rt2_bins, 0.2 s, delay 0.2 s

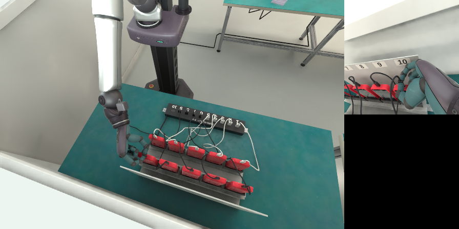R 719 221 198, 11 80 -59, 99 -16 -2, 0, tips 19 37 106, 21 53 108, 7 45 62, -10 43 55, -22 42 50. Base. Camera 796 372 754, -42 -18 -89, -28 96 -6

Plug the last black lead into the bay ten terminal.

0 128 128 131 125 128 128 254 128 128 128 128 128 128 128 128 128 128 128 128 128 128 128 128 128 128
